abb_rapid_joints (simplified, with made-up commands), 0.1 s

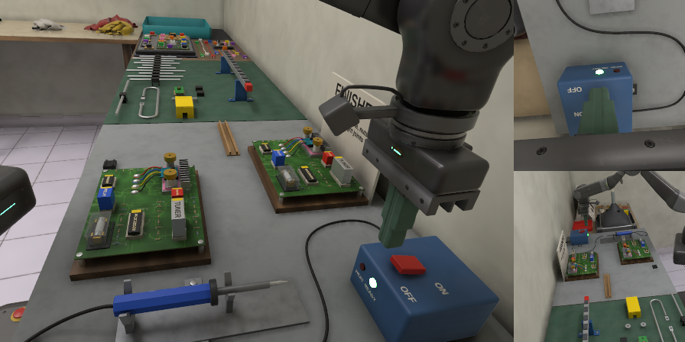R joints -2 58 47 1 72 -18, 745 -36 127, 4 2 -100, -34 94 0, 0. Torso joints 428. Base. Camera 613 -329 361, -7 86 -51, 99 12 7
MoveAbsJ [-2.2,58.1,47.4,0.9,72.0,-17.7], v10, fine, tool0;
g_MoveTo 0.0;
Set_torso [427.5];
Set_base [0.0,0.0,0.0];

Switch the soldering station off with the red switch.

MoveAbsJ [-2.7,63.3,39.9,0.2,76.8,-17.0], v300, fine, tool0;
Set_base [-0.1,0.1,0.0];
